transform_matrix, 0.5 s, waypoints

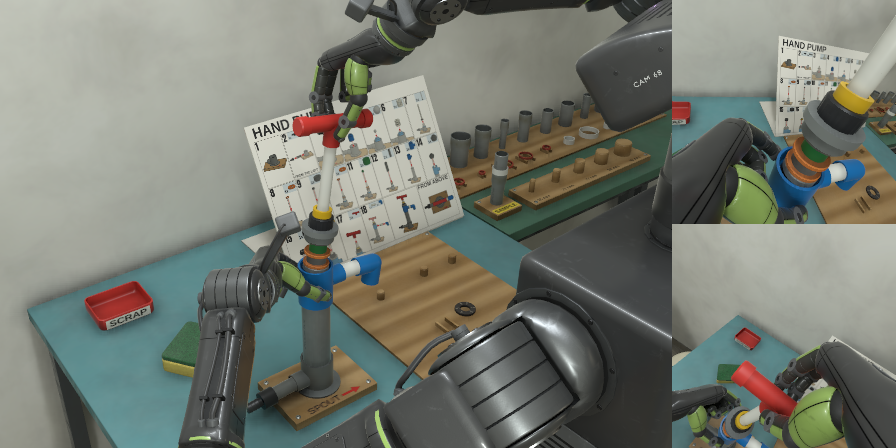R 485 42 440, -4 24 -97, 100 8 -2, 12, tips 23 31 124, 25 62 126, 5 55 123, -10 43 56, -22 42 50. L 491 83 206, -9 -78 -62, -99 12 -1, 29, tips 15 -16 124, 16 -74 125, 7 -45 62, -10 -43 56, -22 -42 51. Base. Camera -280 652 902, 66 -53 -53, -63 -78 0
right matrix: -0.078 0.996 -0.039 0.485 0.967 0.085 0.242 0.042 0.244 -0.019 -0.970 0.440; gripper: 0.012; thumb: 0.023 0.031 0.124; index: 0.025 0.062 0.126; middle: 0.005 0.055 0.123; ring: -0.010 0.043 0.056; little: -0.022 0.042 0.050
left matrix: -0.084 -0.992 -0.090 0.491 -0.616 0.123 -0.778 0.083 0.783 -0.010 -0.622 0.206; gripper: 0.029; thumb: 0.015 -0.016 0.124; index: 0.016 -0.074 0.125; middle: 0.007 -0.045 0.062; ring: -0.010 -0.043 0.056; little: -0.022 -0.042 0.051
base: 0.000 0.000 0.000

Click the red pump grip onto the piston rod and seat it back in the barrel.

right matrix: -0.077 0.996 -0.039 0.487 0.966 0.085 0.243 0.039 0.245 -0.019 -0.969 0.431; gripper: 0.000; thumb: 0.022 0.052 0.117; index: 0.022 0.046 0.120; middle: 0.005 0.048 0.119; little: -0.021 0.042 0.050
left matrix: -0.085 -0.992 -0.090 0.491 -0.616 0.123 -0.778 0.083 0.783 -0.011 -0.622 0.206; gripper: 0.014; thumb: 0.017 -0.038 0.119; index: 0.018 -0.051 0.119; middle: 0.007 -0.044 0.063; ring: -0.010 -0.043 0.055; little: -0.021 -0.042 0.051
